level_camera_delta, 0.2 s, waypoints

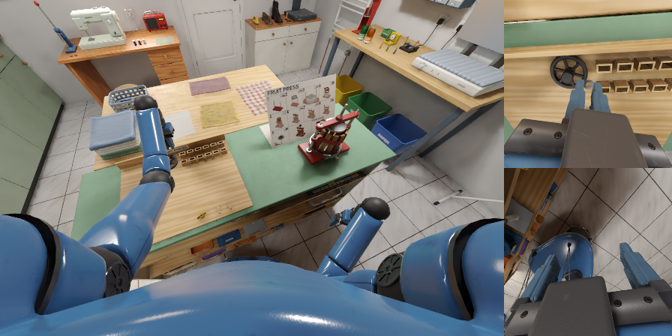R 402 754 195, 0 100 0, 94 0 -35, 94. L -397 615 542, 0 100 -2, 99 1 14, 14. Base. Camera 1582, 0 83 56, 100 0 0

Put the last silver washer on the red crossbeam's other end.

R500500500 L563495515500510500486 B500500500
